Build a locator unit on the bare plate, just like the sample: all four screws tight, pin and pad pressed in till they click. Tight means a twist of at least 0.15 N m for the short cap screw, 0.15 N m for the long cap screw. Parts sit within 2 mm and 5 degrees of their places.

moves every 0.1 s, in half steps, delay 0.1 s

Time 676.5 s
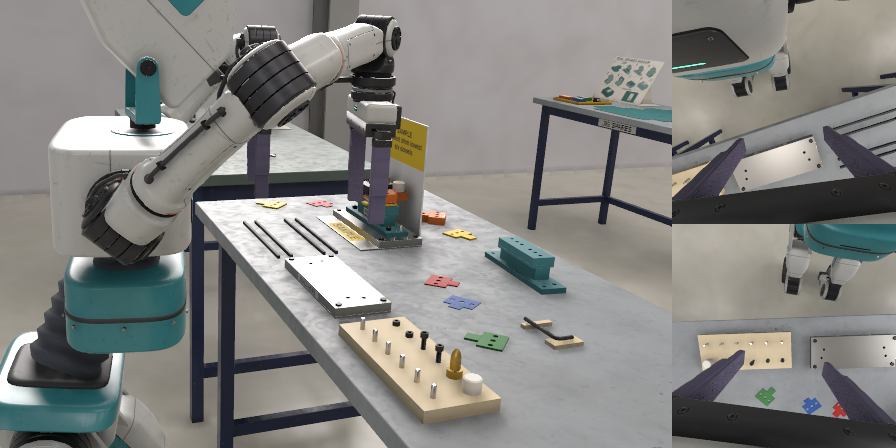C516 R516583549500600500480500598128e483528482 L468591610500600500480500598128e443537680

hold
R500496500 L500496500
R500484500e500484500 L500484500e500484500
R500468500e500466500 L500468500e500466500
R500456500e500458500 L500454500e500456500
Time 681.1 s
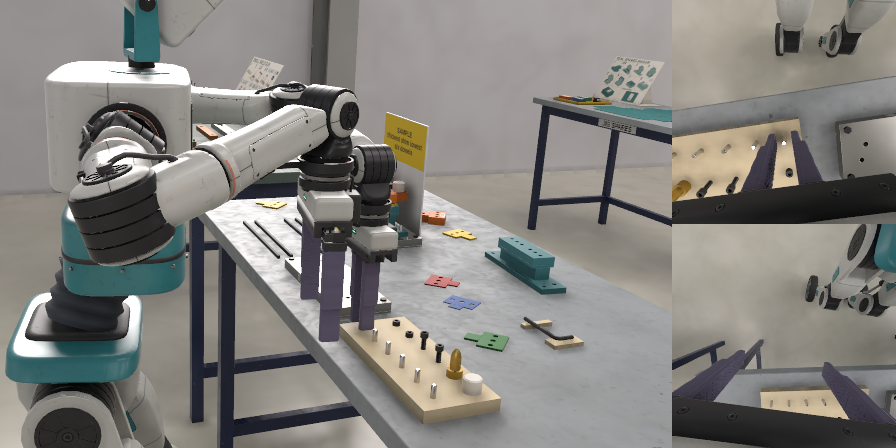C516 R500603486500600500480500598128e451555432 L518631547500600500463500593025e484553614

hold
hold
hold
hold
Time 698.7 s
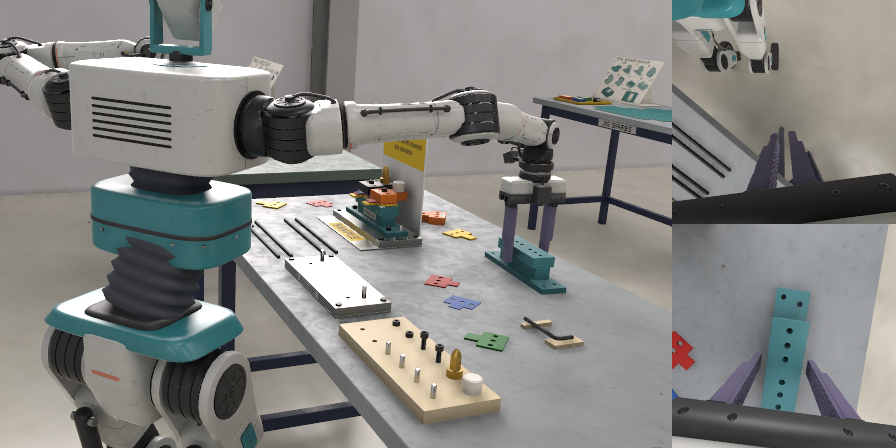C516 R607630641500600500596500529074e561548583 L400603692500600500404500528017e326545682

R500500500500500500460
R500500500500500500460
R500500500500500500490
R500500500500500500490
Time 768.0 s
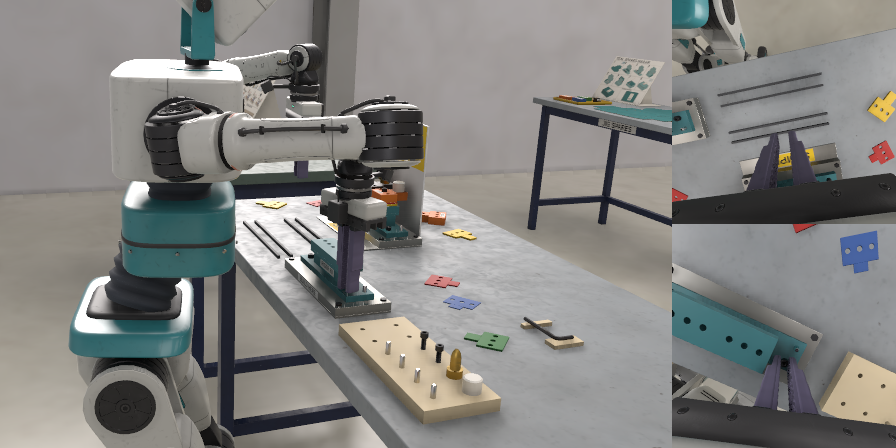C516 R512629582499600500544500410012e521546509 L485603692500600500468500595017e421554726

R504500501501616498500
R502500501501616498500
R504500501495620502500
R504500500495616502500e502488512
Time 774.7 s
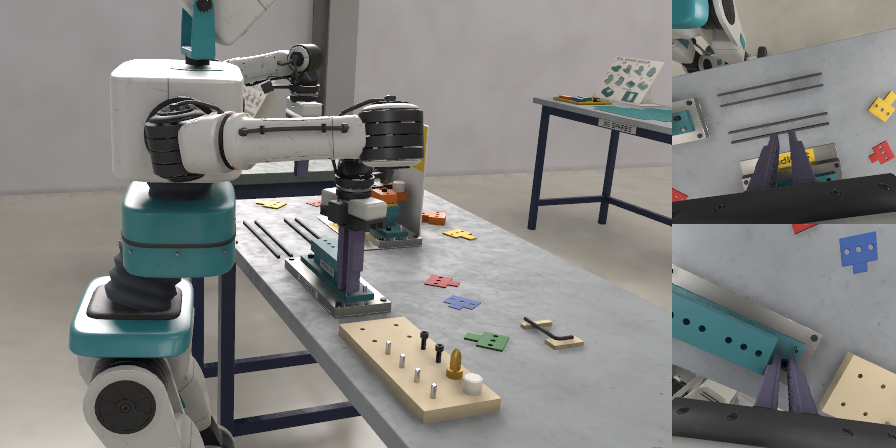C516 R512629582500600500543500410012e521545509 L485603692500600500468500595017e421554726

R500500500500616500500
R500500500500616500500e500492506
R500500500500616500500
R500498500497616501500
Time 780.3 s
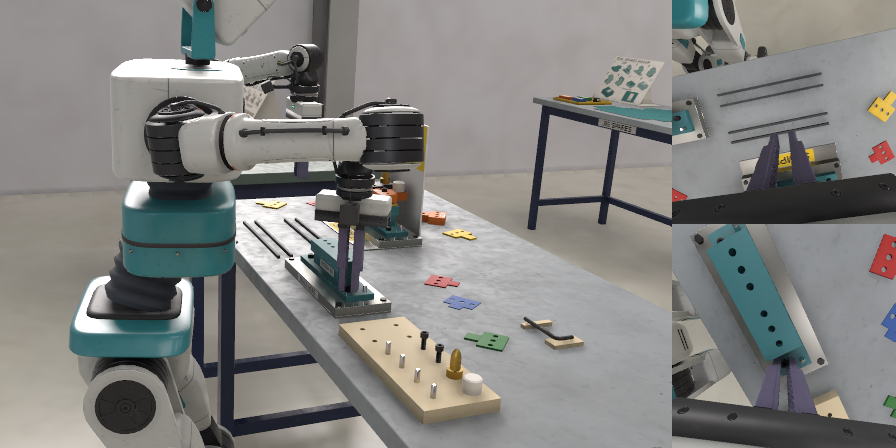C516 R512629582500600500591500458011e521546509 L485603692500600500468500595017e421554726

R500500500500612500500
R500500500500612500500e500492500
R500500500500614500500
R500500500500614500500
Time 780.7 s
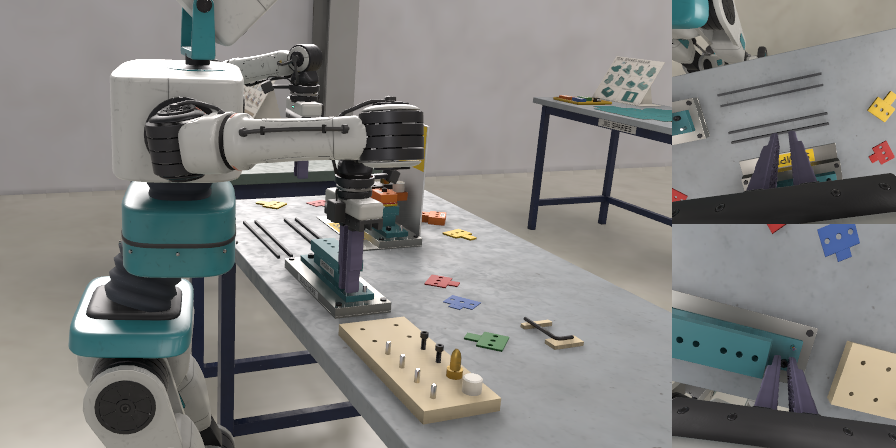C516 R513629582500600500528500404012e521545509 L485603692500600500468500595017e421554726

R499500502500604500500
R500500500497566501500
R500500500
hold
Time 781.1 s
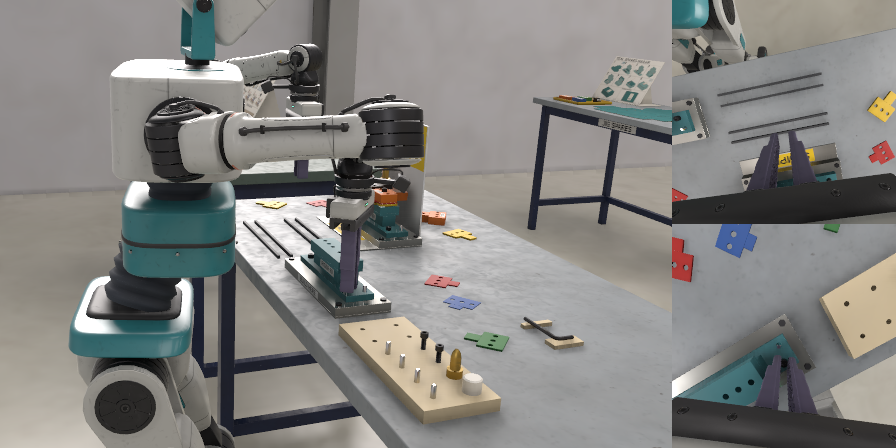C516 R512629582500600499468499405011e521545510 L485603692500600500468500595017e421554726

hold
R500500500501550498500e499492502
R500500500501590498500
R500500500502564501500
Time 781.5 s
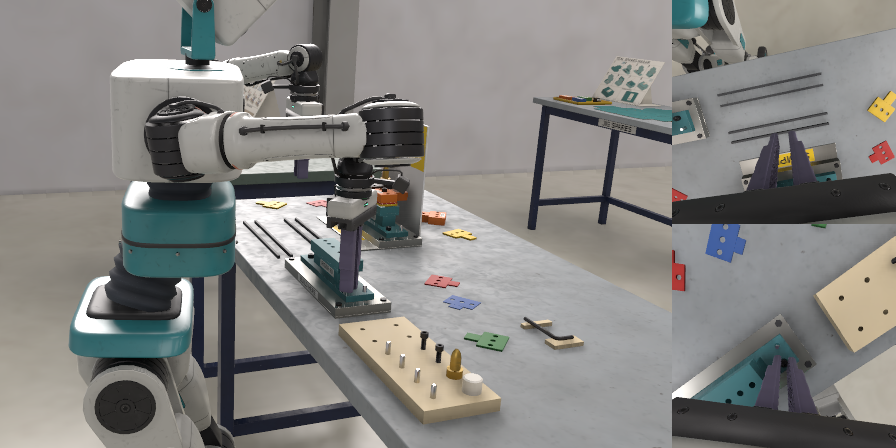C516 R512629582501600500445500417012e521544510 L485603692500600500468500595017e421554726

hold
R500500500500504500500
hold
hold
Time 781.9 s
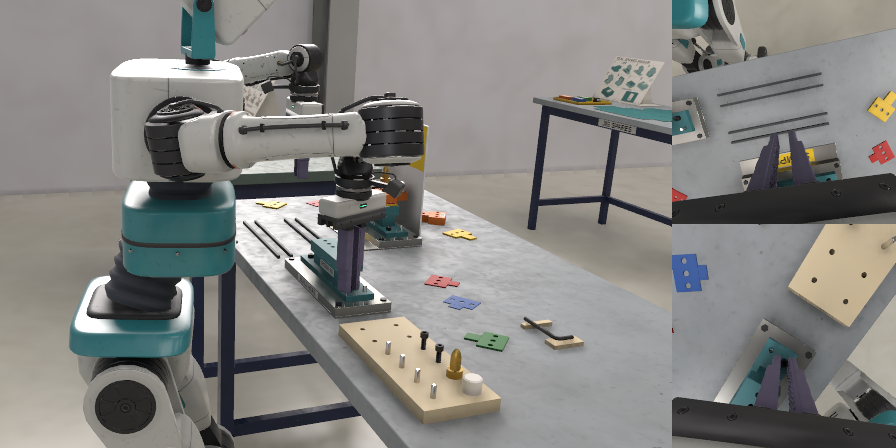C516 R512629582500600500430500428012e521544509 L485603692500600500468500595017e421554726

R500500500500500500510
R500500500500500500506
hold
hold
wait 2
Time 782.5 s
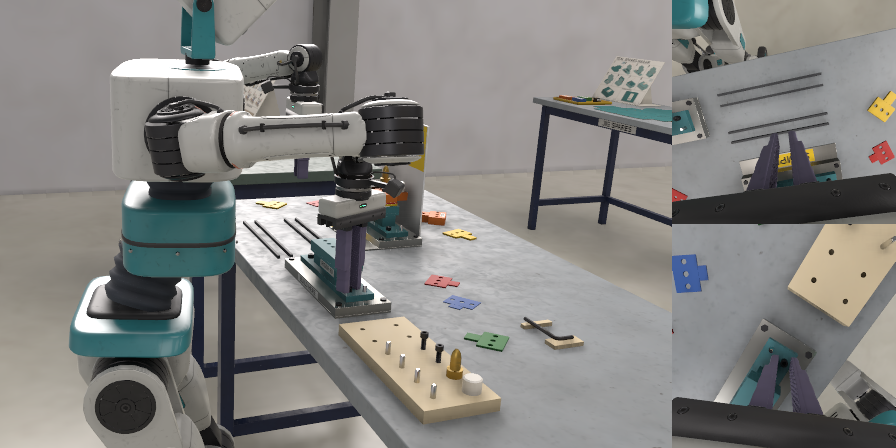C516 R512629582500600500430500428018e521544509 L485603692500600500468500595017e421554726

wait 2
R500494500
R500466500
R501436496500496500506
R505432476500472500500
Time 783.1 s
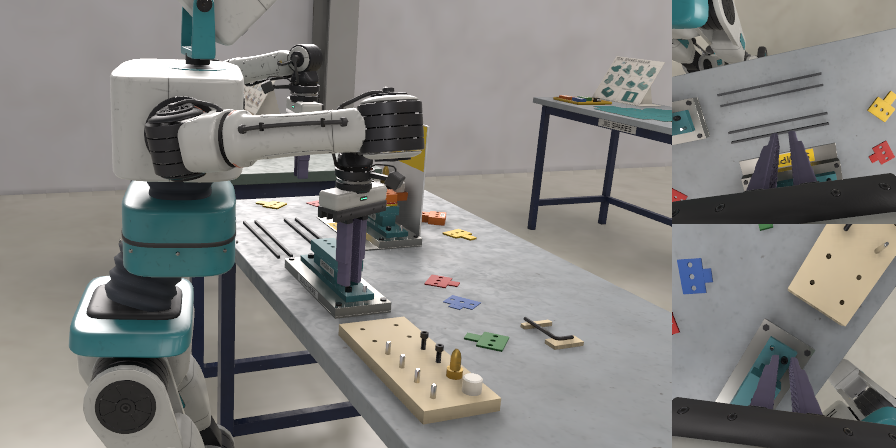C516 R513622582501600500431501428018e520541508 L485603692500600500468500595017e421554726

R511444455499444502500
R516470444499426502500
R515494441498418499500
R513504445498414499500e477510450
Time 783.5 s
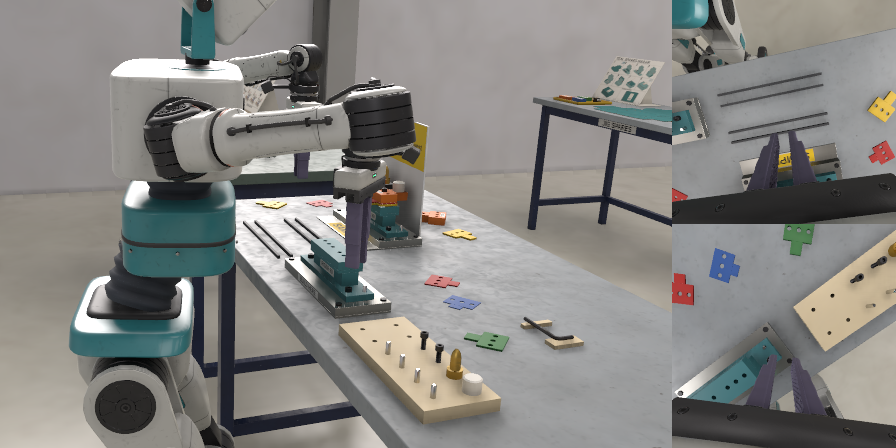C516 R515614571500600500477500403024e515540495 L485603692500600500468500595017e421554726

R514506448500412500500e474512451
R513506451500412500500e474516451
R512508453498414499500e477516461
R512508453498414499500e474512462
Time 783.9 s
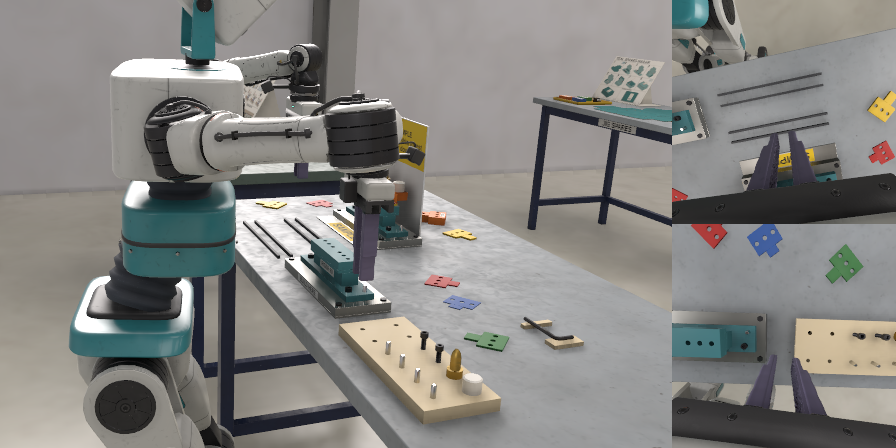C516 R518616559500600500542500409024e509543485 L485603692500600500468500595017e421554726

R511506455500412500500
R511506455500412500500
R511508455498414499500
R513508456498414499500
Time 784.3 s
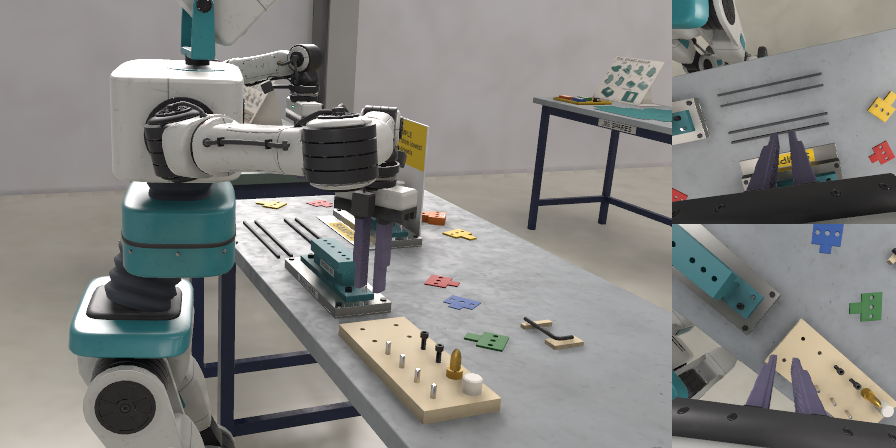C516 R521617549500600500590500456024e503547476 L485603692500600500468500595017e421554726

R514506454500412500500
R513508451500412500500e464506466
R512510449498414499500
R514510448498414499500
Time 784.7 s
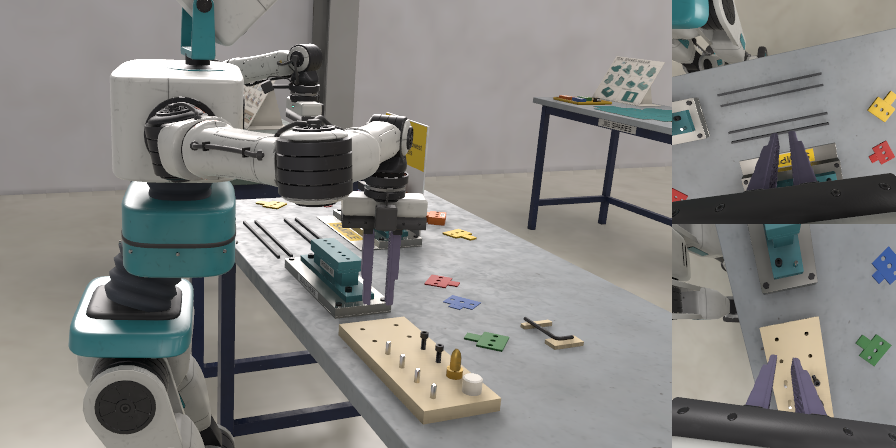C516 R524619538500600500598499521024e495549468 L485603692500600500468500595017e421554726

R515516446497414501500
R514528443498416499500
R512540449500426500500
R508546469500456500500
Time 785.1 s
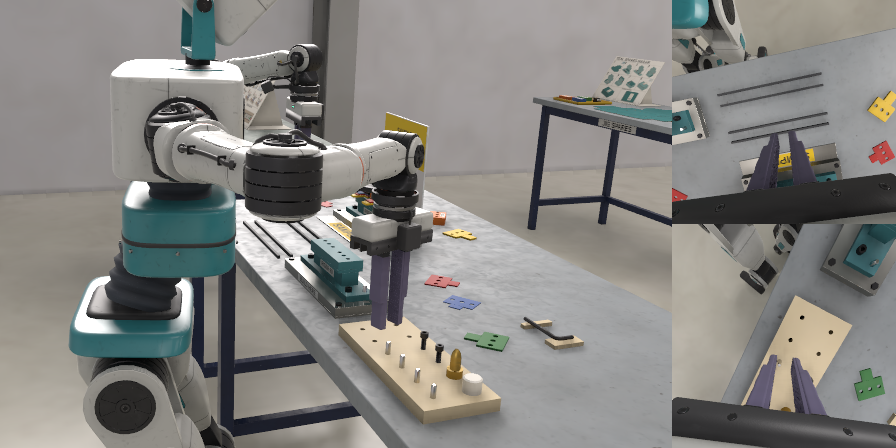C516 R527625526500600500567500574024e486553463 L485603692500600500468500595017e421554726

R504544491498484499476
R500526500
hold
hold
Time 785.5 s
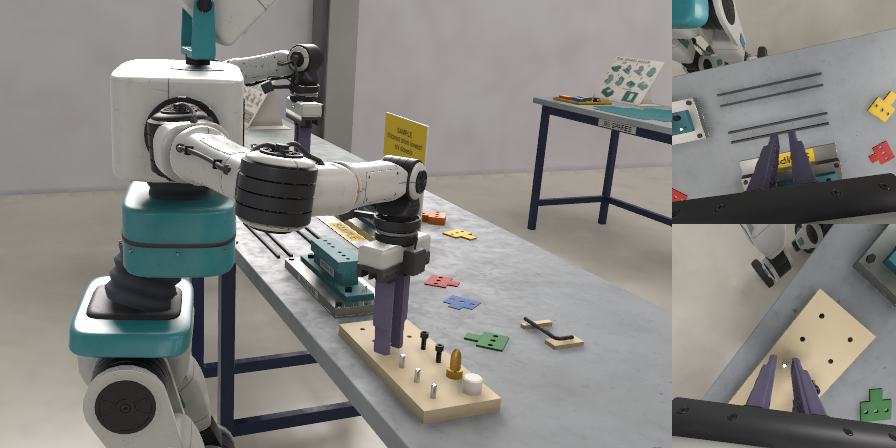C516 R527631525500600500562500579024e486555462 L485603692500600500468500595017e421554726

R500500500
hold
hold
hold
R499466502
